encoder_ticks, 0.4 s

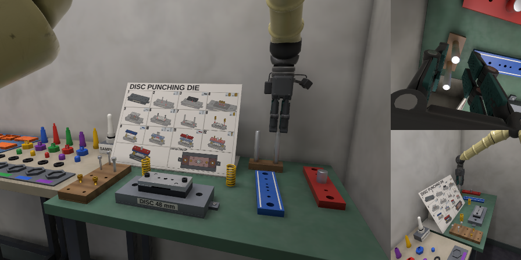R joints 144 29 -12 82 -18 -57 84, 760 -620 948, 0 1 -100, -98 20 0, 34. Torso joints 521. Base. Camera 21 -428 1114, 97 8 -24, 8 -100 0
3687,2380,1908,2976,1846,1398,2999,34,521,0,0,2048

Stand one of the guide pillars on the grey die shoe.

3664,2388,1914,2988,1837,1437,3006,34,521,0,0,2048
